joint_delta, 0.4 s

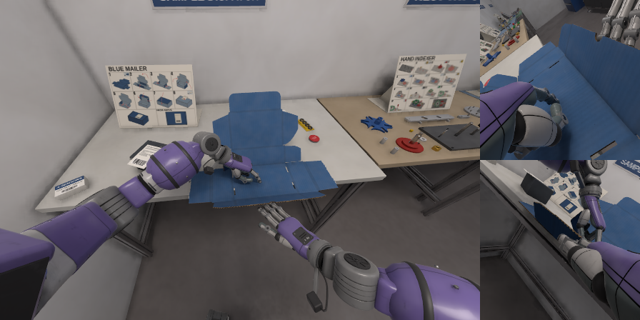R joints 53 60 -89 129 -14 -35 65, 319 -65 851, 21 21 -95, 67 68 30, 28, tips 55 104 74, 27 143 97, 4 151 105, -17 141 101. L joints 53 30 -41 87 69 -67 -42, 492 86 866, 0 -2 -100, -32 95 -2, 0, tips 33 -78 95, 27 -115 119, 5 -40 64, -10 -37 58. Torso joints 489. Base. Head 12 47. Camera 131 16 1381, 67 14 -73, 21 -98 0

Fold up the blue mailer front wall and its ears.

R613439482431620514464501t501499500i500500500m500504495r498505495 L506496488495482491510500t500500500i501511504m500500500r500500500 B500500500
